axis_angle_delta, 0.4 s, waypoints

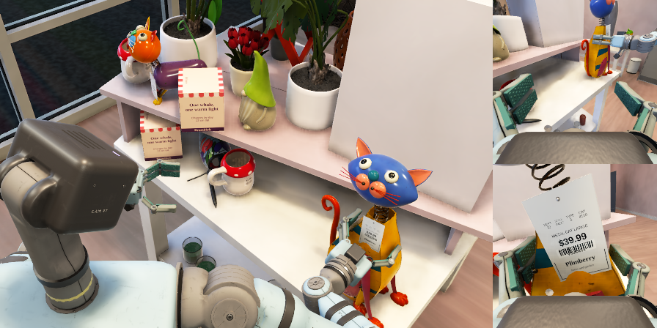R 357 -555 228, 73 -69 -2, -68 -71 -20, 106. L 500 -87 225, 0 -100 -9, -100 0 -1, 120. Camera -345 -208 1101, 73 -4 -68, -3 -100 3

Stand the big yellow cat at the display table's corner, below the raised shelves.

right position: 0.0 0.1 0.1; rotation: 0.70 -0.72 0.01 0.6; gripper: 11.9
left position: -0.1 0.0 0.0; rotation: 0.94 -0.29 -0.19 0.4
